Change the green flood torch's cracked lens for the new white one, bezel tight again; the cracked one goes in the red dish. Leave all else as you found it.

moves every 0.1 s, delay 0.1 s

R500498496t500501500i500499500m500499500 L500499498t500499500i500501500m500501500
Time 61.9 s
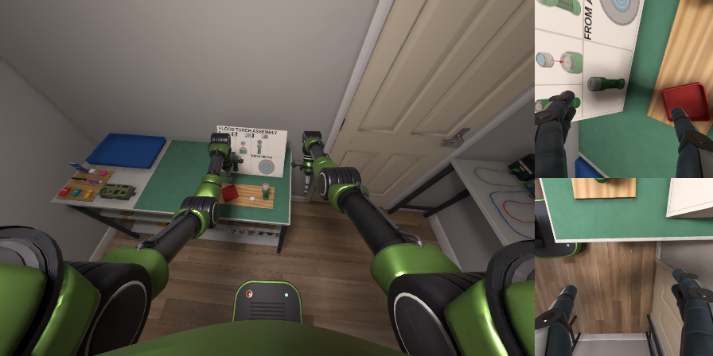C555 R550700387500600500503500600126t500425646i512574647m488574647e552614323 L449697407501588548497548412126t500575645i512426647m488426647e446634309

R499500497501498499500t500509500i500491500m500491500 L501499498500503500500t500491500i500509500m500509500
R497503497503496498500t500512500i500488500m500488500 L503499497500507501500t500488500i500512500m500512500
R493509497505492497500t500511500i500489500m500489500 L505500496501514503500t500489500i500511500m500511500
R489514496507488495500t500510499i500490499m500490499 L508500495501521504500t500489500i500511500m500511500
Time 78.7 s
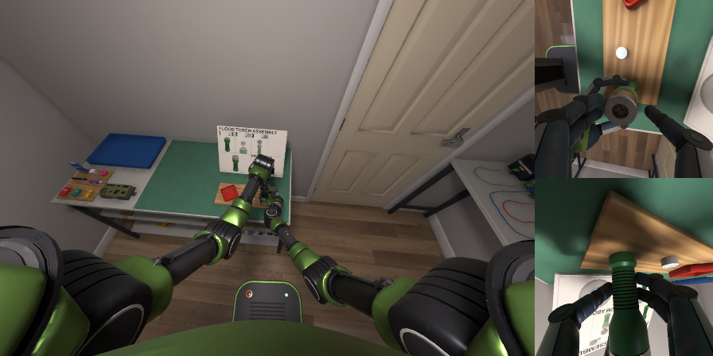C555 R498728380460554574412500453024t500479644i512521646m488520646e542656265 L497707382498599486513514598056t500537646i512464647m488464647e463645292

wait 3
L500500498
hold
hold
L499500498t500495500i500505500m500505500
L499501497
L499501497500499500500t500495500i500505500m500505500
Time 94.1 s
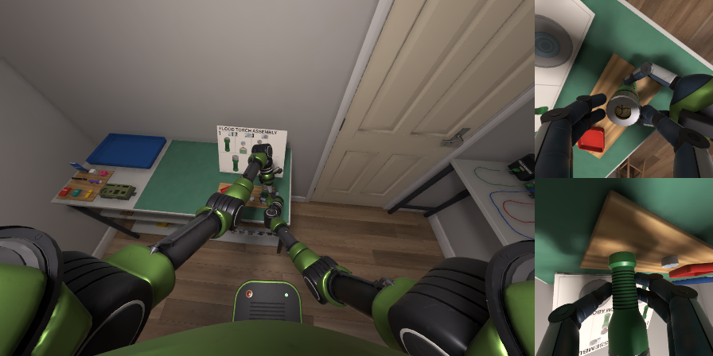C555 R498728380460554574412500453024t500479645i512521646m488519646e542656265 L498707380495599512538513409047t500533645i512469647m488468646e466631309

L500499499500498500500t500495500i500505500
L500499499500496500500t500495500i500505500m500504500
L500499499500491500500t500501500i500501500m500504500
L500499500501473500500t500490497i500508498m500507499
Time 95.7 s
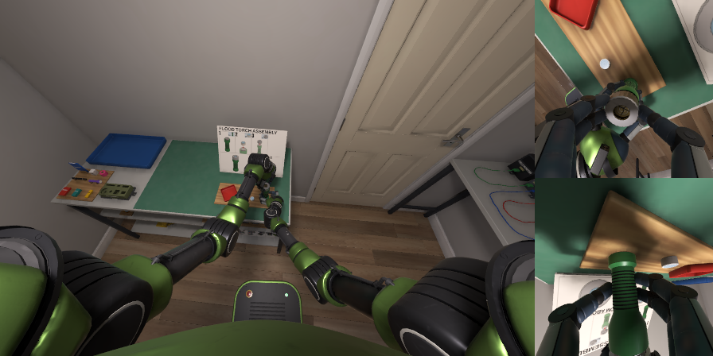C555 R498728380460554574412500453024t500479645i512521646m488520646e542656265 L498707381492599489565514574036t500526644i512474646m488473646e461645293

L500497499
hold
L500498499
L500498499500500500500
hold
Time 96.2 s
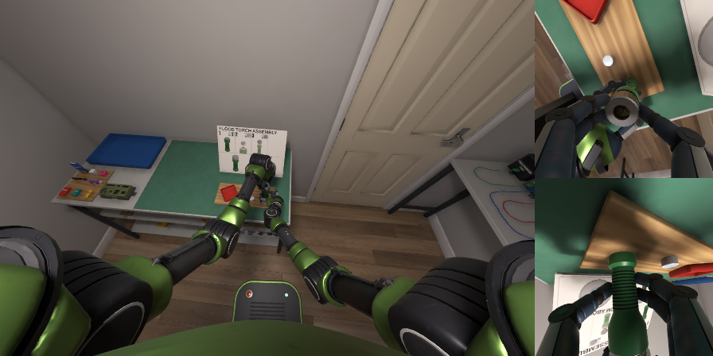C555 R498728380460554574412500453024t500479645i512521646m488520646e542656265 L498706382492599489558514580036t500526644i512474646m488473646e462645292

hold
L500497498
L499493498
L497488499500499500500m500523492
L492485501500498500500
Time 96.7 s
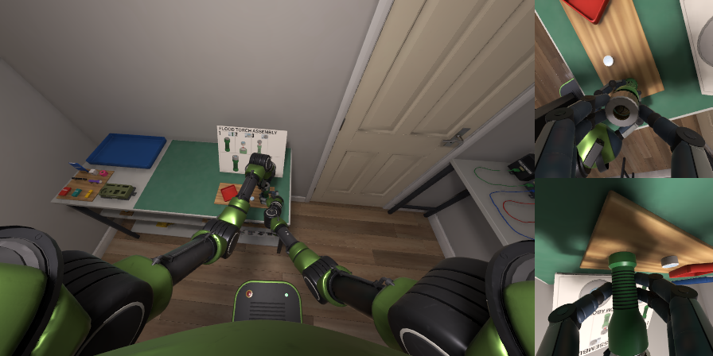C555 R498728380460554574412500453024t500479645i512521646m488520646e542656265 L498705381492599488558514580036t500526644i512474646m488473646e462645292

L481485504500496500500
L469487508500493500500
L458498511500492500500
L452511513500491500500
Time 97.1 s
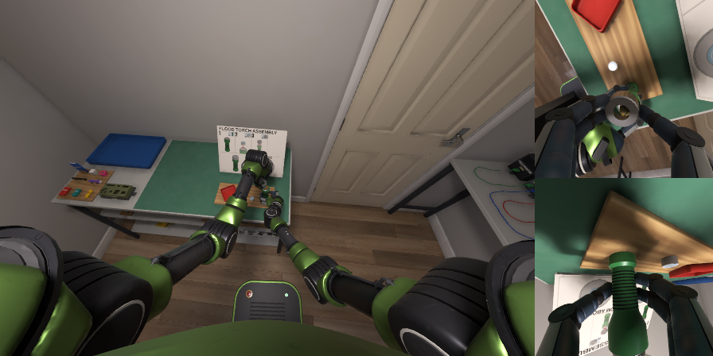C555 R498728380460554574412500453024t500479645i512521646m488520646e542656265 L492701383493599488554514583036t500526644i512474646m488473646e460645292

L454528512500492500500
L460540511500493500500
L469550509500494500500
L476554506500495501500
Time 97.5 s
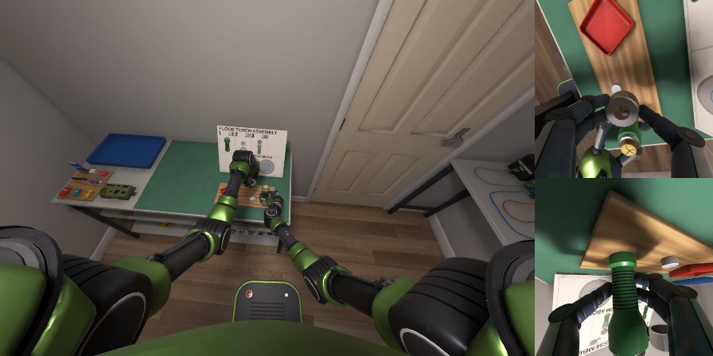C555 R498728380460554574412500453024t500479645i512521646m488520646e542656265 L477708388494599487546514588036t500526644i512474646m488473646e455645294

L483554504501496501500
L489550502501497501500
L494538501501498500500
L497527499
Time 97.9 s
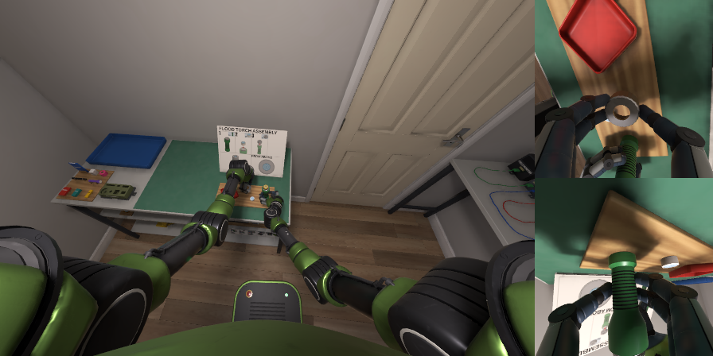C555 R498728380460554574412500453024t500479645i512521646m488520646e542656265 L470727390494599486541515590036t500526644i512474646m488473646e453642300

L499516499
L500509499
hold
L500501498
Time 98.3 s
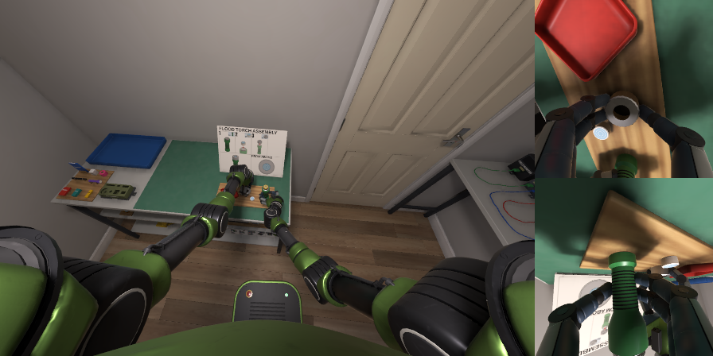C555 R498728380460554574412500453024t500479645i512521646m488520646e542656265 L469735390495599486541515590035t500526644i512473646m488473646e454638305

hold
hold
L500499499
hold
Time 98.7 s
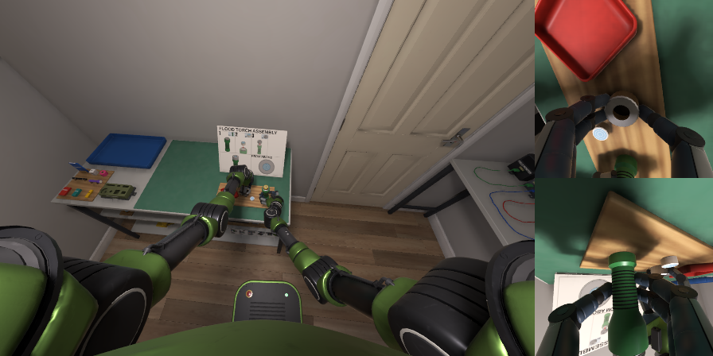C555 R498728381460554574412500453024t500479645i512521646m488519646e542656265 L469735391495599487541514590035t500526644i512473646m488473646e453638305

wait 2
L500500498t500484496i500515496m500515496
Lt500497500i500503500m500503500
Lt500501500i500499500m500499500
L500499498500501500500t500503500i500498500m500498500
L500496498t500504500i500498500m500498500
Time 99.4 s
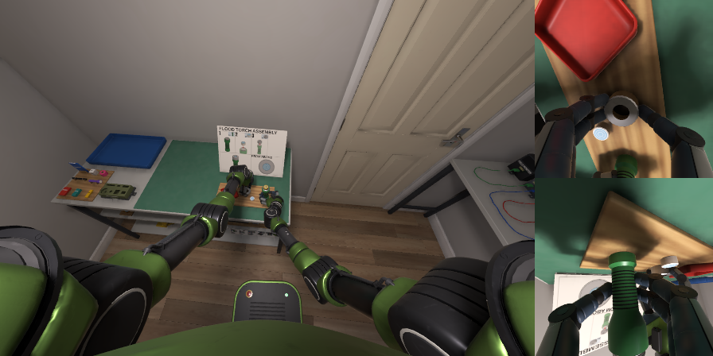C555 R498728380460554574412500453024t500479645i512521646m488519646e542656265 L469735390495599487541514590038t500526644i512471647m488471647e453638305

L500492499t500508500i500495499m500495499
L501486498t500508501i500494500m500495500
L502479498t500506501i500496500
L507472496501502500500i500498500
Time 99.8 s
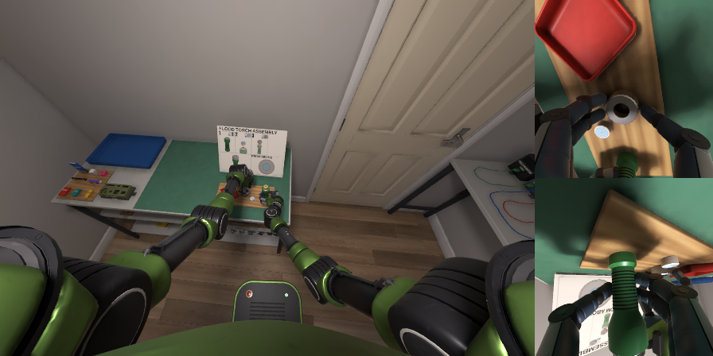C555 R498728380460554574412500453024t500479645i512521646m488519646e542656265 L469733390495599487541514590049t500533644i512467647m488467646e453640303

L512465495502503499500
L521459492503505498500
L528455489504506498500
L535454487504506498500
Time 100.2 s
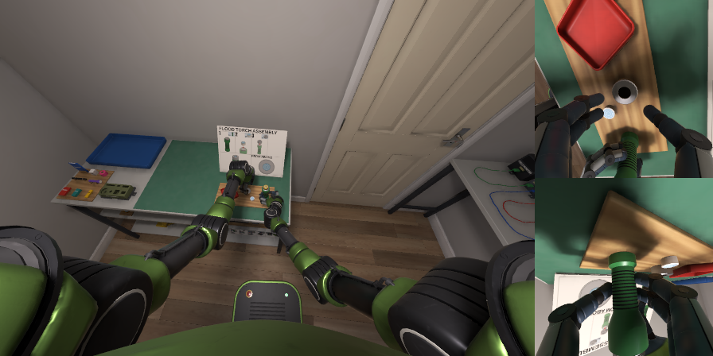C555 R498728380460554574412500453024t500479645i512521646m488519646e542656265 L473722389495599489544512589054t500536645i512465647m488465647e453644296

L539456485504506498500
L543462485504507497500
L543471484504508497500
L538484486504508497500
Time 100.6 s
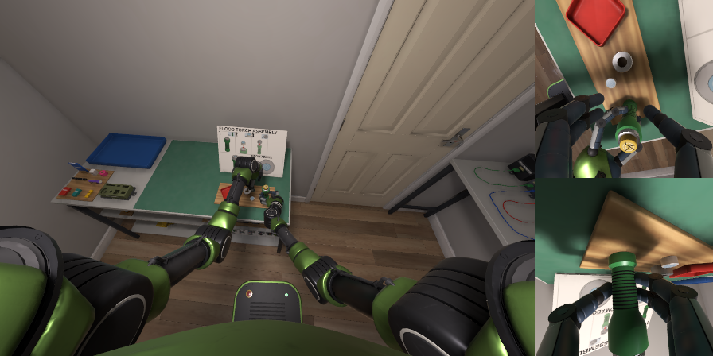C555 R498728380460554574412500453024t500479645i512521646m488519646e542656265 L485707385497600495551506586054t500536645i512465647m488465647e456648288

L530494489503506497500
L519499493502504498500
hold
hold
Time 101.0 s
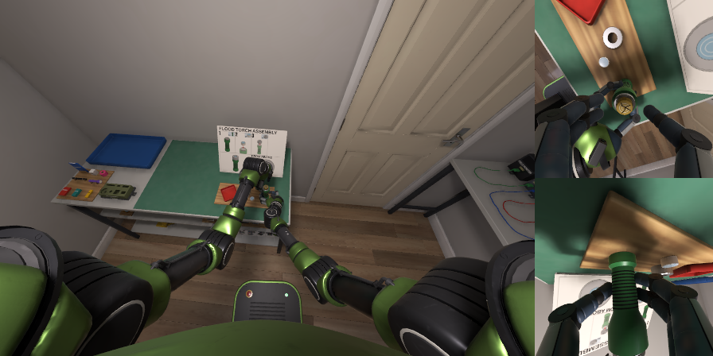C555 R498728380460554574412500453024t500479645i512521646m488519646e542656265 L497703381500600499558501582054t500536645i512465647m488465647e458650285

L500500499
hold
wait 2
L500503499t500495500i500505500m500505500
L501507500
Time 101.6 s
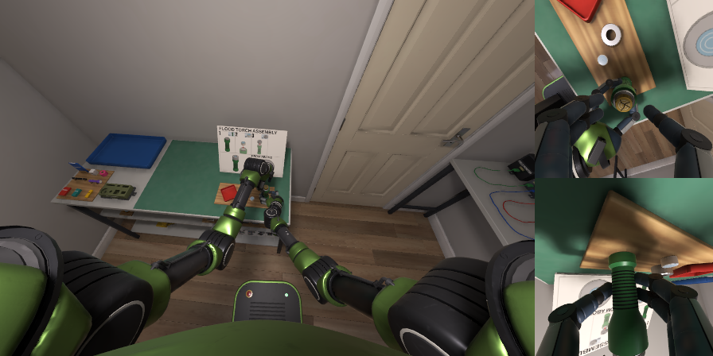C555 R498728380460554574412500453024t500479645i512521646m488519646e542656265 L497704381500600499558500581054t500536645i512465647m488465647e458650285

L501510500i500505500m500505500
L501509499t500495500i500505500m500505500
L500506499t500495500i500505500m500505500
Li500505500m500506500
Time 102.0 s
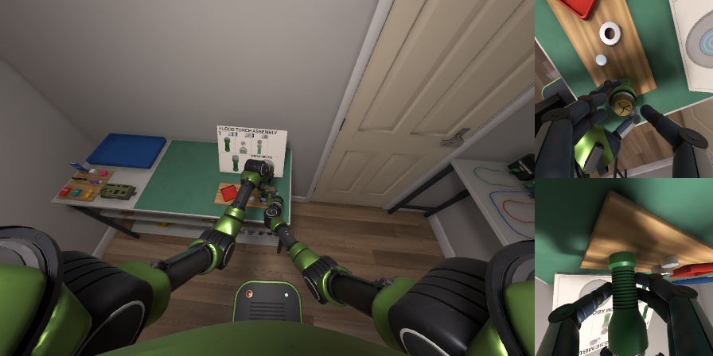C555 R498728380460554574412500453024t500479645i512521646m488519646e542656265 L497706381500600499558500581044t500531645i512470647m488470647e458649285

Lt500495500i500505500m500506500
Lt500496500i500505500m500506500
Lt500496500i500505500m500506500
Lt500496500i500505500m500506500
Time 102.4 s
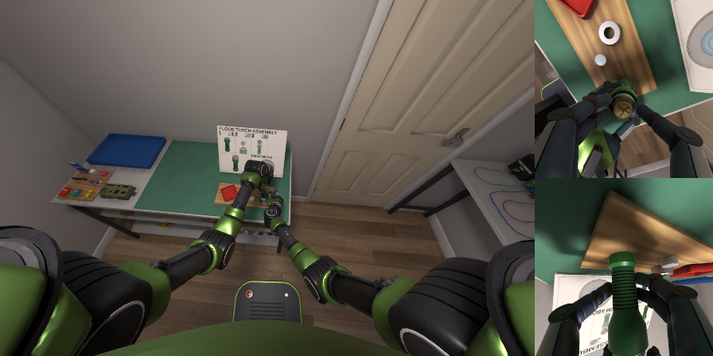C555 R498728380460554574412500453024t500479645i512521646m488519646e542656265 L497707381500600499558500581032t500525645i512476647m488477647e458649285

Lt500496500i500505500m500506500
Lt500496500i500505500m500506500
Lt500496500i500505500m500501500
Lt500496500i500505500
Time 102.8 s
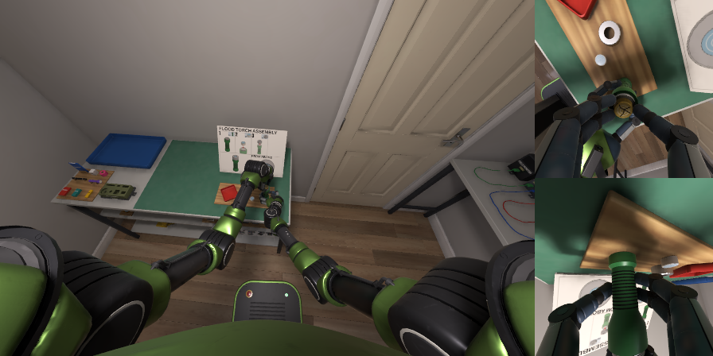C555 R498728380460554574412500453024t500479645i512521646m488519646e542656265 L497707381500600499558500581022t500520645i512482647m488482647e458649285

L500496499t500501500i500502500m500500499
L499493499t500497499i500504498m500506498
L493489500500498500500t500494497i500506497m500509497
L483486501500495500500t500496499i500503499m500506499
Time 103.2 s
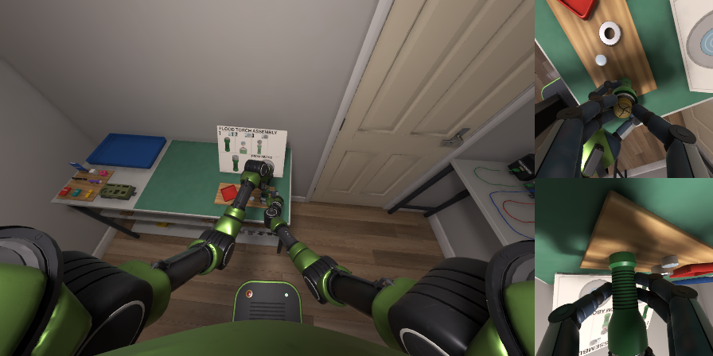C555 R498728380460554574412500453024t500479645i512521646m488519646e542656265 L497706381500600499558500581019t500519645i512484647m488482647e458649285

L469489502500492500500t500495498i500503499
L456494503500490500500t500494498m500505498
L446504505500489500500i500504499m500506498
L442511506500489500500
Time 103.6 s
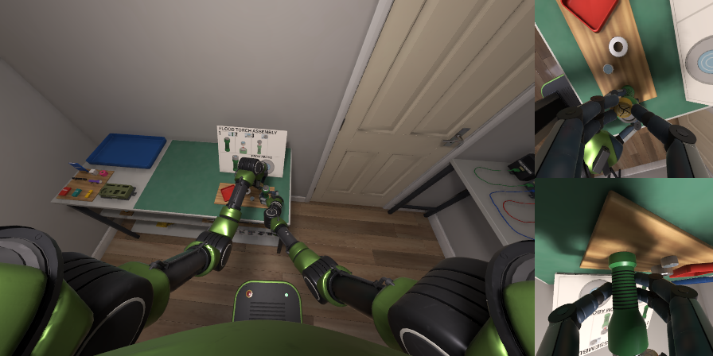C555 R498728380460554574412500453024t500479645i512521646m488519646e542656265 L488703382500600499552500586017t500518645i512485646m488484647e455651284

L441519506500490500500t500494498
L442523505500491501500
L444527505500491501500
L445529505500491501500
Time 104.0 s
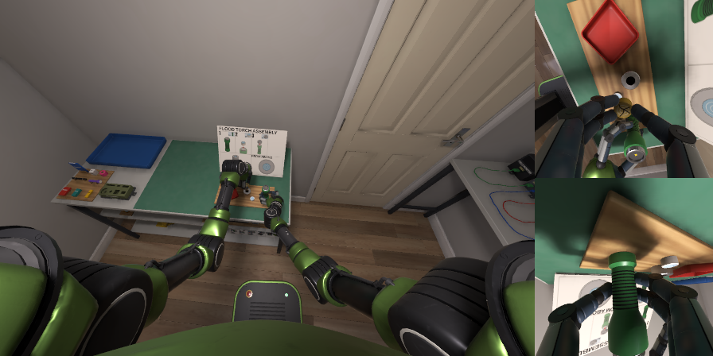C555 R498728380460554574412500453024t500479645i512521646m488519646e542656265 L469708385501600499541500591016t500518645i512485646m488484647e450652283

L448532505501490500500
L451532504501490500500t500493498i500505498m500507498
L460530503501490500500t500491497i500506498m500508497
L470524502500492501500m500509497
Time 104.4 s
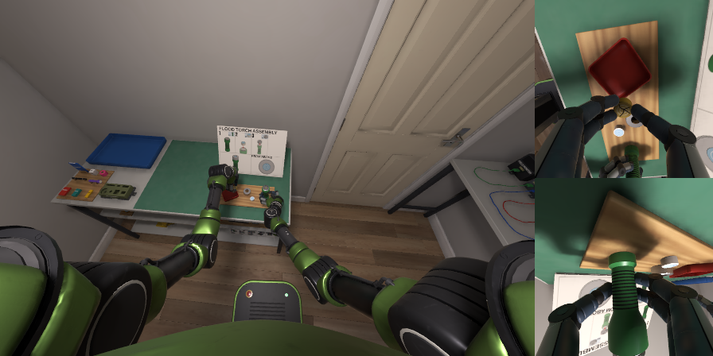C555 R498728380460554574412500453024t500479645i512521646m488519646e542656265 L450719387501600499530500595016t500518645i512485646m488484647e445651284

L483515501500495501500t500491497
hold
Li500506498
hold
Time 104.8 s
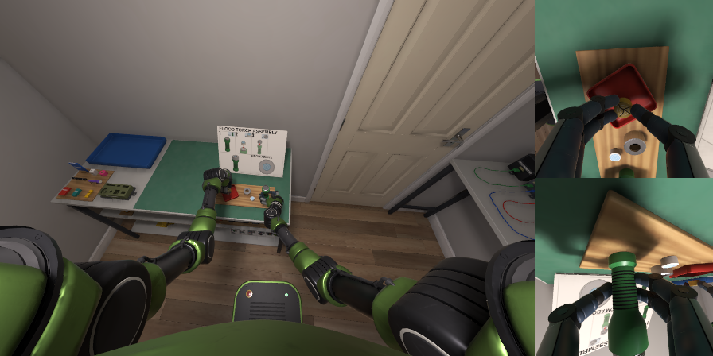C555 R498728380460554574412500453024t500479645i512521646m488519646e543656265 L443726387501600499523501597016t500517645i512485646m488485647e443650286

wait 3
L501499499
hold
hold
L501504499
L501510499
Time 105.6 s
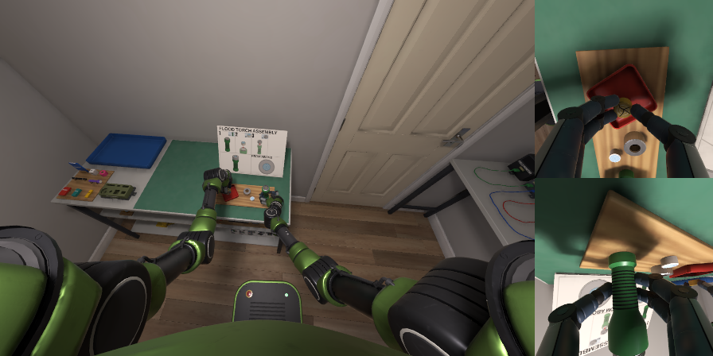C555 R498728380460554574412500453024t500479645i512521646m488519646e542656265 L442726387500600499523501597016t500517645i512485646m488485647e443650286

L501515499
L500517498
L500514498
L500510499
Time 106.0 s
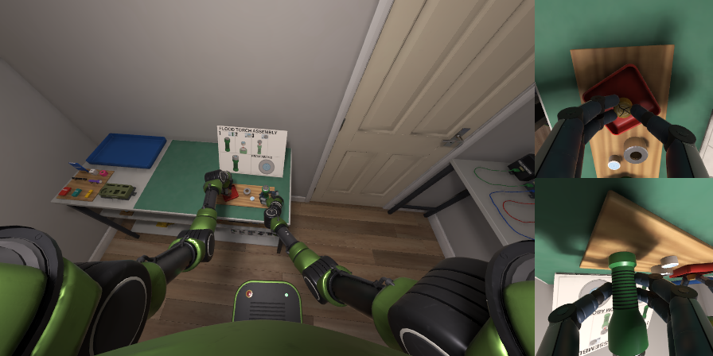C555 R498728380460554574412500453024t500479645i512521646m488519646e542656265 L443731388500600499523501597015t500517645i512485646m488485647e443649288

L501505499
hold
hold
hold
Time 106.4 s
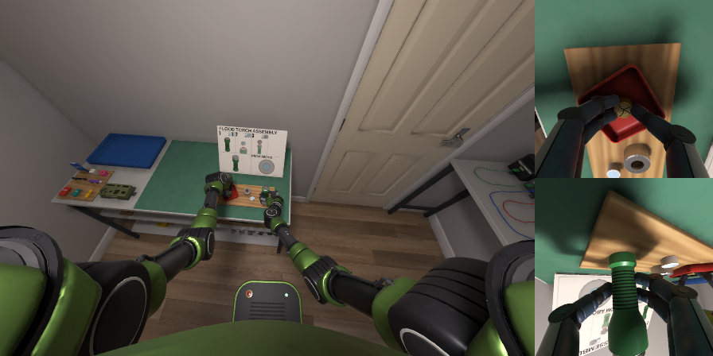C555 R498728380460554574412500453024t500479645i512521646m488519646e542656265 L443734387500600499523501597015t500517645i512485646m488485647e443649289

L500499499t500496499i500503499m500505499
L500498499t500499500i500501500m500501500
L500496499500501500500t500502500i500498500m500498500
L500493499t500503500i500497500m500497500
L500491499t500504500i500496500m500496500
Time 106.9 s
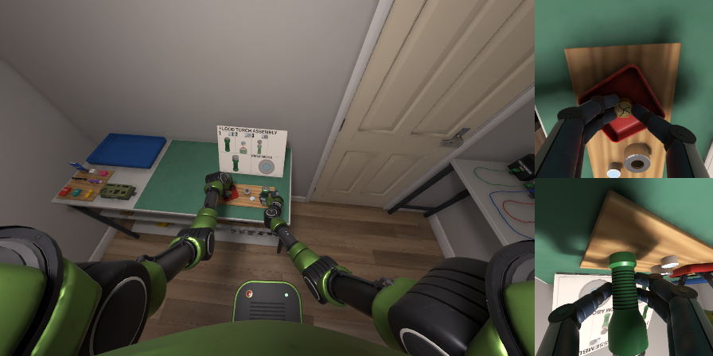C555 R498728380460554574412500453024t500479645i512521646m488519646e542656265 L443733387500600499523501597018t500519645i512485647m488484647e443649289

L501488499t500508500i500490500m500491500
L505484498500501500500t500512500i500486500m500486500
L512480496500503500500
L525480492500506500500i500492500
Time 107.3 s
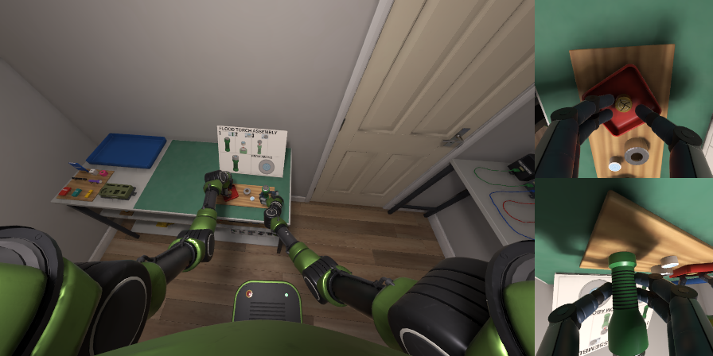C555 R498728380460554574412500453024t500479645i512521646m488519646e542656265 L443730387500600499524500597034t500526645i512476646m488476647e443650287

L538483488500508500500
L550488485500510500500
L557496482500511500500
L559505482500511500500
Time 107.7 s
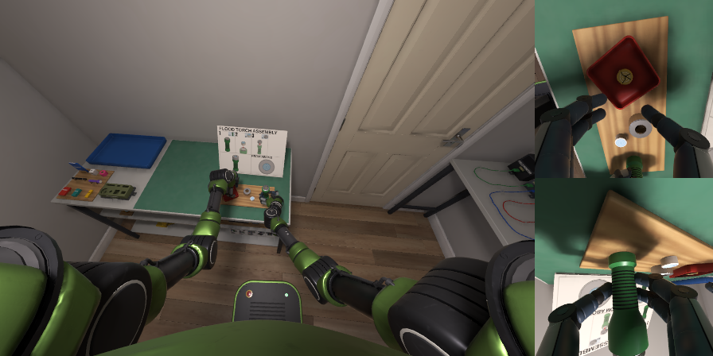C555 R498728380460554574412500453024t500479645i512521646m488519646e542656265 L454724384500600500532500595047t500533645i512469646m488468647e446652283

L555513483500510500500
L545517486500509499500
L533517489500507499500
L519512494500505499500
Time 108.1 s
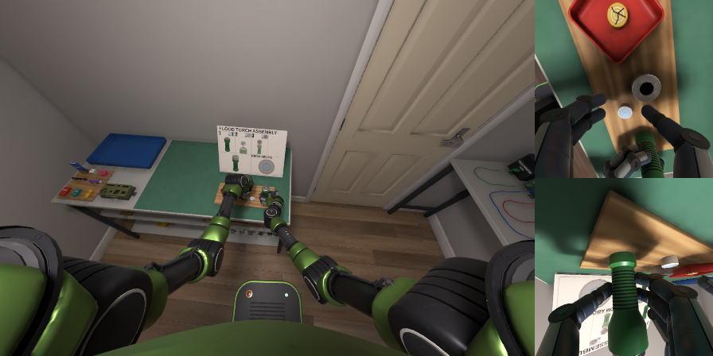C555 R498728380460554574412500453024t500479645i512521646m488519646e542656265 L473727379500600499544501590048t500533645i512468646m488468647e450653280

L509506497
hold
hold
hold
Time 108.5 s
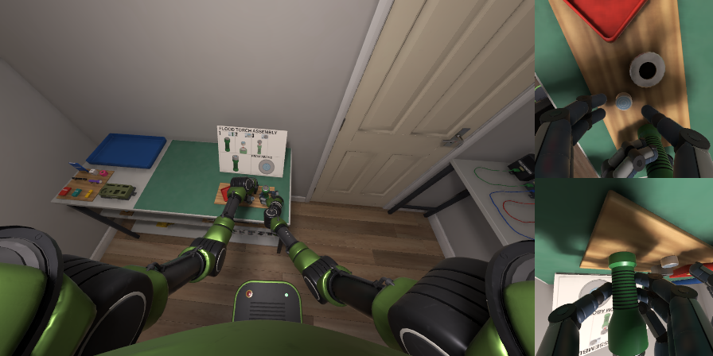C555 R498728380460554574412500453024t500479645i512521646m488519646e542656265 L477731377501600499548500588048t500533645i512468646m488468647e452652280

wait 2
L499503499t500496500i500505500m500506499
L499507500
L499510500m500505500
L500509500t500496500i500505500m500504500
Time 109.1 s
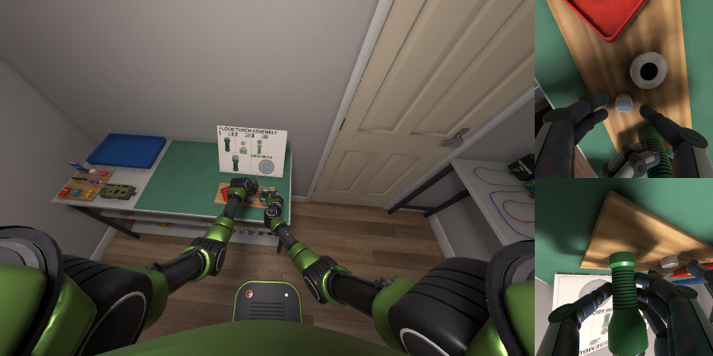C555 R498728380460554574412500453024t500479645i512521646m488519646e542656265 L477732378501600499548500588041t500530645i512472646m488472646e452652281

L500506499t500496500i500505500m500504500
Lt500496500m500505500
Lt500496500i500505500m500505500
Lt500496500i500505500m500504500
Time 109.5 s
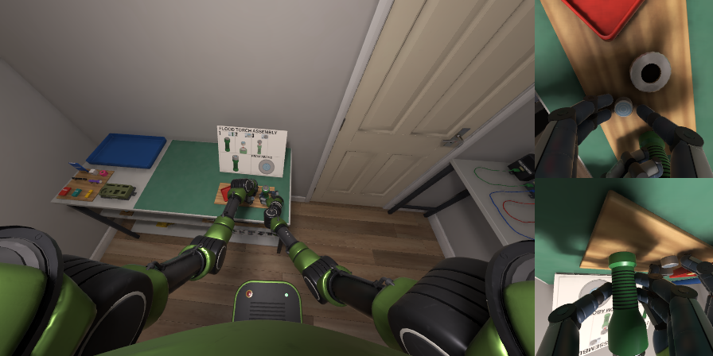C555 R498728380460554574412500453024t500479645i512521646m488519646e542656265 L477734378501600499548500588032t500525645i512477646m488477646e452652282

Lt500496500m500505500
Lt500496500i500505500m500505500
Lt500496500i500505500
Lt500496500m500505500
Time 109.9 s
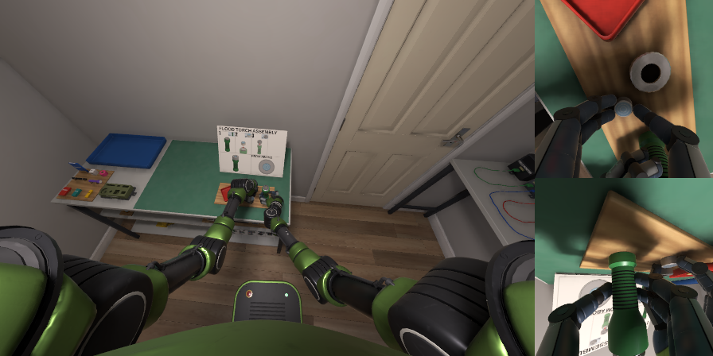C555 R498728380460554574412500453024t500479645i512521646m488519646e542656265 L477734378501600499548500588022t500521645i512482646m488482646e452652282

L500497499t500496500i500505500m500505500
L500493499t500501500i500500499
L501485499t500498499i500502499m500501499
L502476499t500494498i500505498m500503498
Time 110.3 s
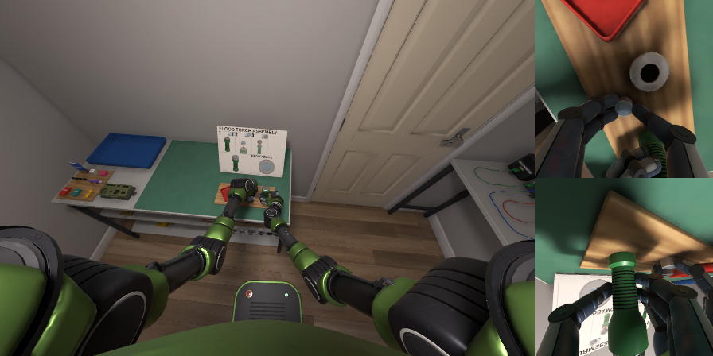C555 R498728380460554574412500453024t500479645i512521646m488519646e542656265 L477733378501600499548500588018t500520645i512485647m488485647e452652281

L504465499500501500500t500489496i500507498m500506497
L505456500500502500500i500508497
L509449501500502500500m500507498
L513447502500503500500
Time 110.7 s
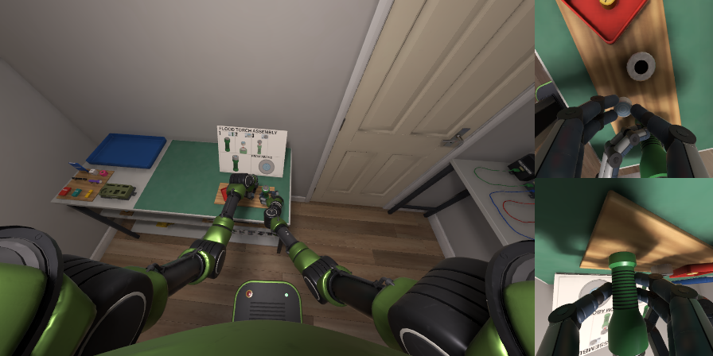C555 R498728380460554574412500453024t500479645i512521646m488519646e542656265 L478721378501600500549500587015t500517644i512485646m488485646e452653279

L519449502500503500500
L524453503500504501500
L532464504500505501500
L537477505500506500500
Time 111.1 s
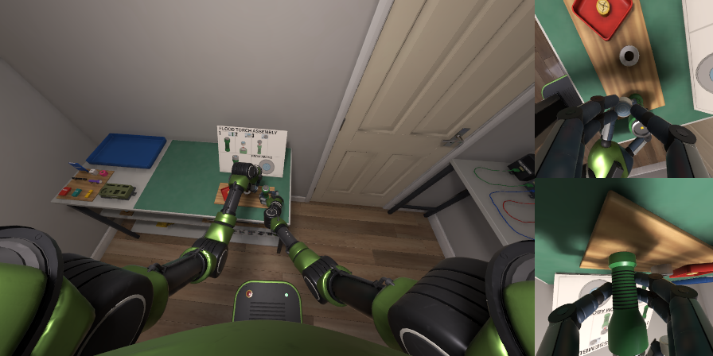C555 R498728380460554574412500453024t500479645i512521646m488519646e542656265 L485704379500600500552500585015t500517644i512485646m488485646e453653280

L535492504500506500500
L529502504499505500500
L518505501
L508502501500502499500
